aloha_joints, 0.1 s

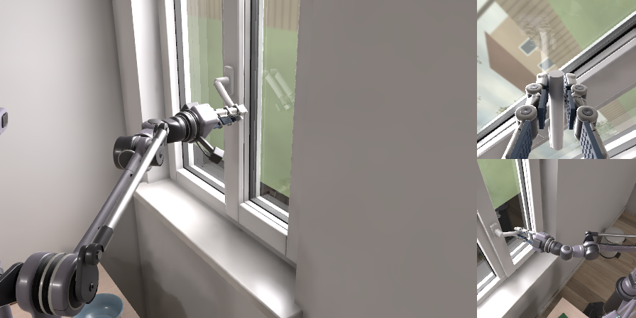R joints -45 12 79 -84 35 35, 552 357 1387, 98 18 -6, -16 63 -76, 16. Camera -29 -433 1699, 55 74 -40, 80 -60 0
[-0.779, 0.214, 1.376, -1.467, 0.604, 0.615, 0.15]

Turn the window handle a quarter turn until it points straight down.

[-0.797, 0.233, 1.450, -1.498, 0.601, 0.845, 0.00]
